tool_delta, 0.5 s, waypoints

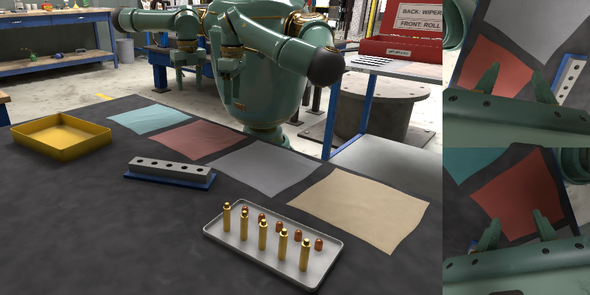R -109 309 1120, 0 100 0, 89 0 45, 57. L 32 304 974, 0 100 0, -38 0 -92, 58. Base. Camera 486, 0 44 90, 100 0 0

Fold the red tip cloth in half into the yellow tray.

R519488528500499465489 L437476535500500536488 B500500500
